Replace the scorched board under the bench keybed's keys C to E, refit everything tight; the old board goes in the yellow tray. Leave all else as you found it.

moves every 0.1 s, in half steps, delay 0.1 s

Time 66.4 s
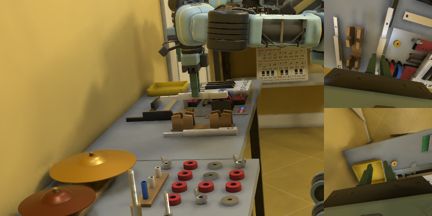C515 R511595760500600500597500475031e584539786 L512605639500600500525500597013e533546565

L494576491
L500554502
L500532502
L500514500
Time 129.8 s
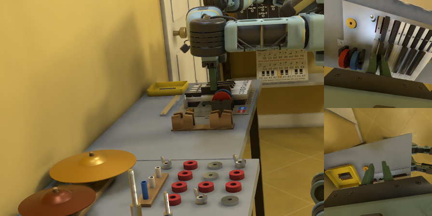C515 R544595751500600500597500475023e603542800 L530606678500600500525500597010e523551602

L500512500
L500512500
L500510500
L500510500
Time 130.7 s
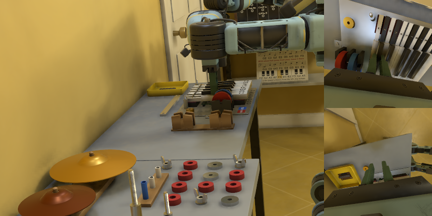C515 R544595751500600500597500475023e603542800 L530609678500600500525500597010e523553602

hold
hold
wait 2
L500500500500500500510
L500500500500500500508
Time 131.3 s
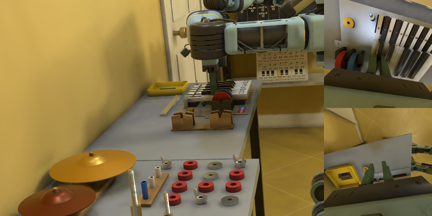C515 R544595751500600500597500475023e603542800 L530609678500600500525500597011e523553602

hold
hold
R492502494500500500509 L500488500
R475506479 L500460500
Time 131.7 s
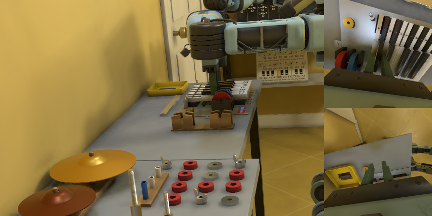C515 R543595750500600500597500475031e603542800 L530608678500600500525500597018e523553602

R455512463 L485446495500484500500
R434520447 L456456486500454500500
R420524438 L429478477500424500514
R415524434 L410502474502406500500
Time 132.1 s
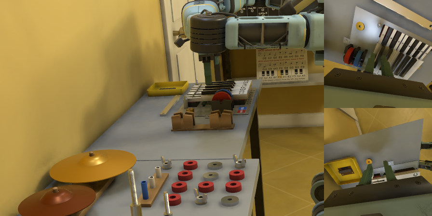C515 R532599742500600500597500475032e593542794 L524599676500600500502500600018e523548600

R414524432e419504424 L401518470502398500500e501506479
R414524432e426506421 L400522468500394500500e501502487
R417522433e431510415 L403520469500394502500
R420522437 L403522471500396502500
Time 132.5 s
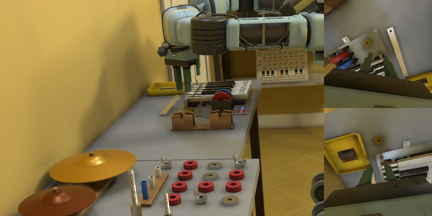C515 R513604728500600500597500475032e575543778 L502603670501600500432501573032e523549596

R432522448500500500500 L418524476500414500500
R453522464 L447528486500444500500
R473516482 L474524494500472502500
R490508494 L491514498500490502500
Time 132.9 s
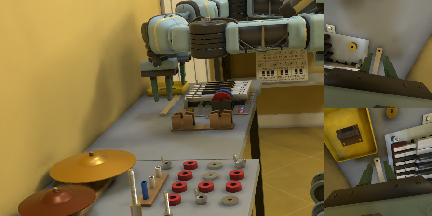C515 R500609718501600500597499475032e563548761 L487609665501600500403501525032e523552598

L498502500
hold
hold
hold
R500516498498500500500 L500516500
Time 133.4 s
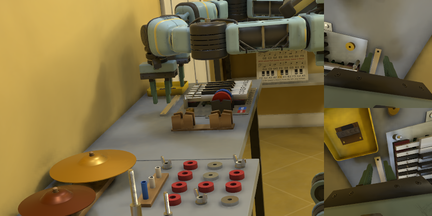C515 R500609718500600500597500475032e563548761 L487609665500600500403500524032e523553598

R500532498 L500534500
R500538500 L502538500
R500532500 L500530500
R500526500 L500526500
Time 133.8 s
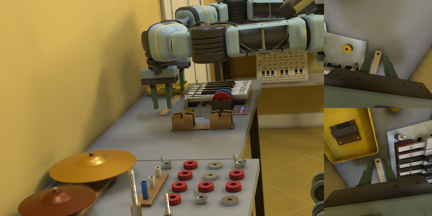C515 R500615718500600500597500475032e563552761 L487615665500600500403500525032e523556598

R500522500 L500524500
R500514500 L500514500
L500504500
hold
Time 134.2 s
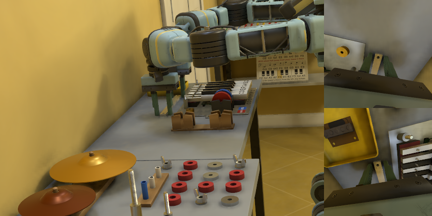C515 R500619718500600500597500475032e563553761 L487619665500600500403500525032e523558598

R500498498500500500468 L500500500500500500468
hold
R500500500 L500500500
hold
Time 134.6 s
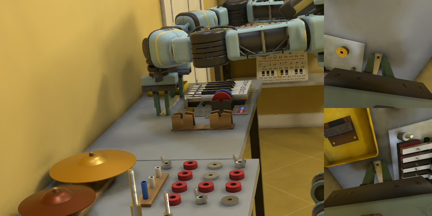C515 R500619717500600500597500475019e562553761 L487619665500600500403500525020e523558598

hold
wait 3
R501480504 L502480501
R506460509 L506458507
R520442524 L520440522
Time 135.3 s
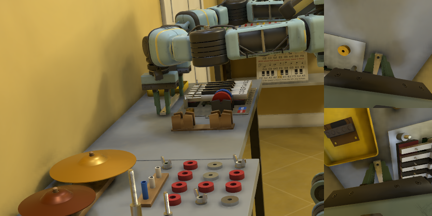C515 R500615718500600500597500475019e563551762 L487615666500600500403500524020e523556598

R536438539 L535438537500502500500
R545442551500502500500 L544442549
R545456551 L544456549
R531486536 L530486534
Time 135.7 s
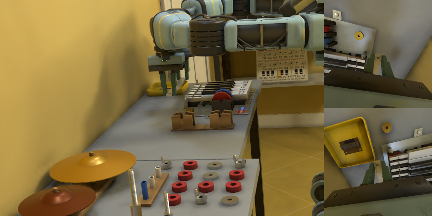C515 R508604726499600499597500475019e569546771 L495604674500600500403500525020e523551602

R512512516 L513514513
R503520505e503504505 L502520501
R500512502e500498500 L500512500
R501504504
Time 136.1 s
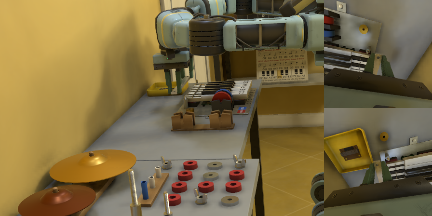C515 R511605729500600499597500475019e572545776 L498605677500600500403500525020e523551605

hold
L500502500
hold
R502500501 L503500497
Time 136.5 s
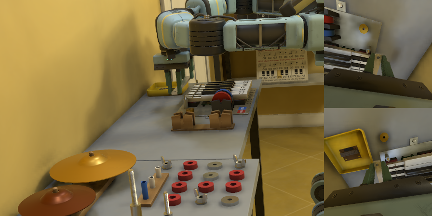C515 R511605729500600499597500475019e572545776 L498606678500600500403500525020e523551605

R516500496 L517500494
R531500493 L531502491
R537500491 L535502490
R531500493500502500500 L531500491e501490485
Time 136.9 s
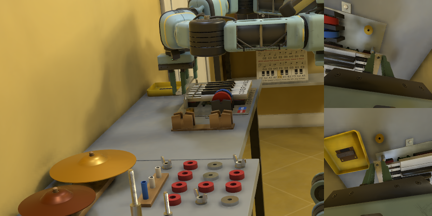C515 R516606728500600500597500475019e574545778 L503606676500600500403500525020e523551602

R518500496 L517500494500502500500e501494487
Le501498494
R500500502
hold
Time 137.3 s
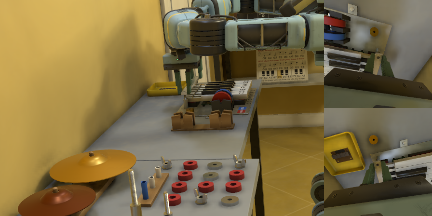C515 R519606727500600499597500474019e575545779 L506606676500600500403500525020e523550601

R500500502
R500504502 L500504498
R500508502 L500508498
R500510502 L500512498
R499512502 L500512498
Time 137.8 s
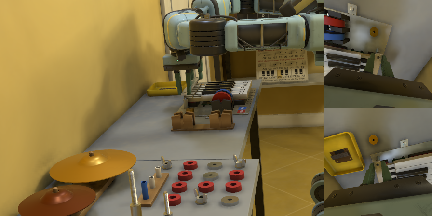C515 R519607727500600499597500474019e575545780 L506607676500600500403500525020e523551601

R498512500 L500512498
R500512502 L500512498
R500512502 L500512500
R500512502 L500512500
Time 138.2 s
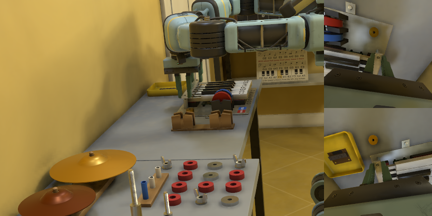C515 R519609727500600499597500474019e575546780 L506609675500600500403500525020e523552601

R499512502 L500512498
R498512500 L500512498
R498514500 L498514499
R498500500 L498500500
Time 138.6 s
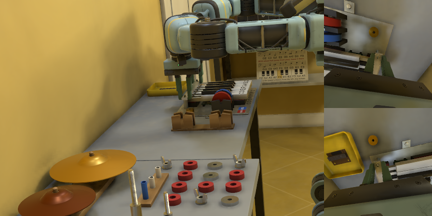C515 R519610727499600499597500474019e575547780 L506610676500600501403500525020e523553601

hold
hold
hold
hold
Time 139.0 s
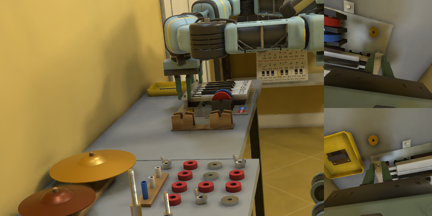C515 R519610727500600499597500474019e575547780 L505610676500600500403500525020e523553601

hold
R500500500500500500510 L500500498500500500510
hold
hold
hold
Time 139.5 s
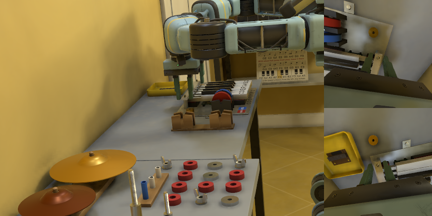C515 R519610727500600499597500474029e575547780 L505610675500600500403500525030e523553601

R500494500 L502492500
R500478500 L502468500
R501462504500494500500 L501450496500490500500
R505458513500480500500 L503456485500464500500
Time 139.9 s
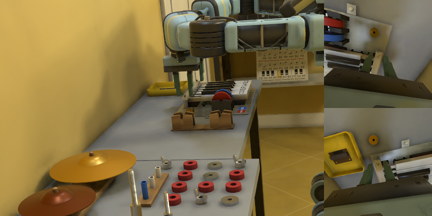C515 R519606728500600499597500476029e575545780 L506604675500600500403500522030e523550600

R507468521500462500508 L506474474500436500508
R507490529502442500500 L505494470500414500500
R508510535502428500500 L505510468500404500500
R509522539502422500500 L506518464500402500500e504500466
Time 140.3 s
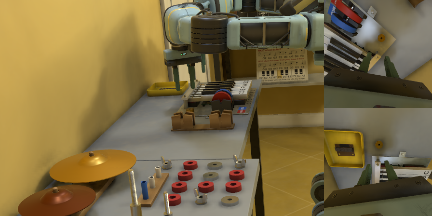C515 R520602732500600500600500508037e578544782 L507602670500600500404500473038e523548596

R511522539500422500500e520510522 L506520464500402500500e506500464
R510520535500428498500 L506518466500406500500e506502466
R507516529502440500500 L505516470500416500500e506500472
R505516521502456500500 L505514476500436500500e505504476
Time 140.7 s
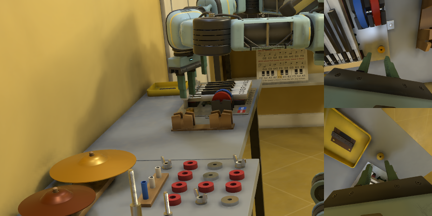C515 R522607740500600500580500560037e583547787 L508606662500600500444500417038e524549588

R504510516500472500500 L505510485500458500500e503504485
R502502508500488500500 L501502494500480500500
hold
L500500500
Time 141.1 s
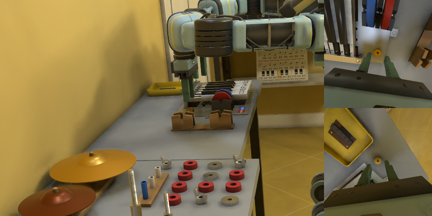C515 R523608743500600500569500573037e585548789 L508607659500600500469500405038e525549585

hold
R500508500 L500506500
R500524498 L500522502
R500534498 L500534502
R500534498 L498534500
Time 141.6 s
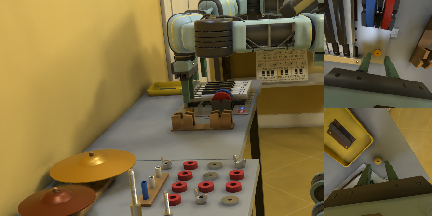C515 R523610743500600500569500573037e584549789 L508609659500600500468500405038e525550585

R500530498 L498530500
R500526500500498500500 L500526500
R500520500 L502520500
R500510500 L500510500
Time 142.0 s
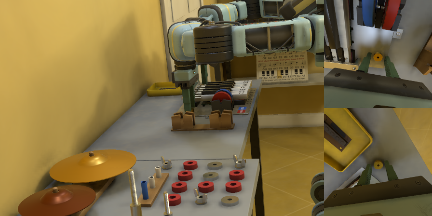C515 R523618743500600500568500573037e584553789 L508616660500600500468500405038e525554585

hold
hold
R500500500500500500477 L500500500500500500477
hold
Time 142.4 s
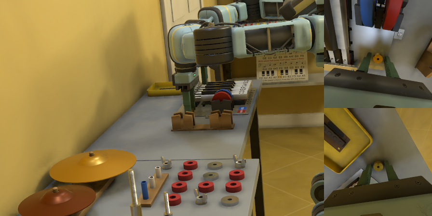C515 R523618743500600500568500573037e584553789 L508617660500600500468500405038e525554585

hold
hold
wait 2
R500480498 L501472504
R499458496500496500500 L500446510500494500500
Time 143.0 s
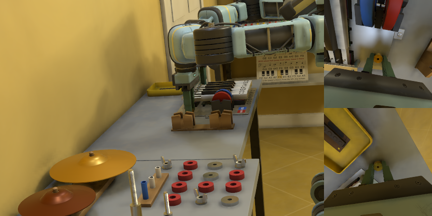C515 R523618743500600500568500573023e584553789 L508617659500600500468500405023e525553585

R495444487500476500500 L499442521500460500500
R488446476500454500500 L499456529500420500500
R482452465500434500500e476474475 L496464538502402500500e496470538
R480458459500420500500e472476469 L496468544502398500500e496474544
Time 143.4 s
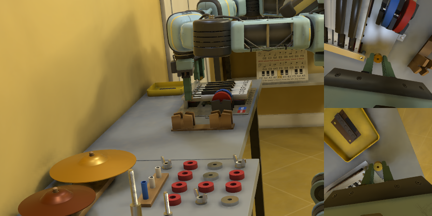C515 R521607739500600500549500587023e581548786 L508606665500600500507500400023e524547591

R480462457502414500500e470482466 L496468546500396500500e498478544
R480468457500416500500e471488466 L498472546500396500500e496480544
R483486461500428500500 L497482542500400502500e499484541
R485508471500444500500 L498496535500412502500e499492533
